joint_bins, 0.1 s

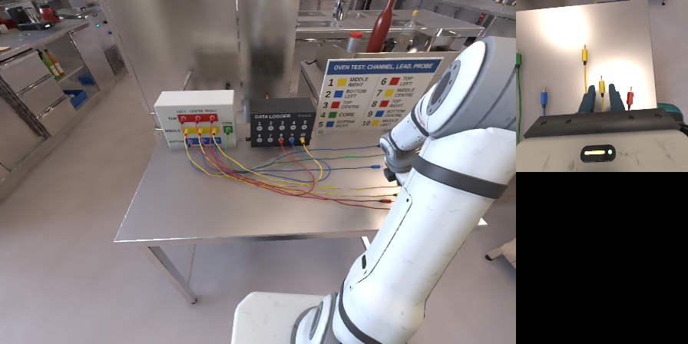R joints 25 20 117 -48 35 96, 485 -305 55, 8 -50 -86, -99 -13 -1, 24. Torso joints 438. Base. Head 3 46. Camera 4 154 591, 70 4 -72, 5 -100 0

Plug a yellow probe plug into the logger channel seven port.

129 132 127 125 127 133 57 128 128 128 128 128 128
